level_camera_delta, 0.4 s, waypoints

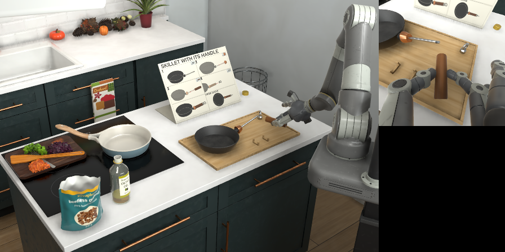R 409 1112 2013, -63 63 45, 55 -5 83, 20, tips 0 -24 175, 30 109 169, 0 20 177, -30 110 169. Base. Camera 2099, 0 49 87, 100 0 0

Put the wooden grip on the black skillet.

R498469528523455491485t500513496i500491505m500480492r500498501 B500500500
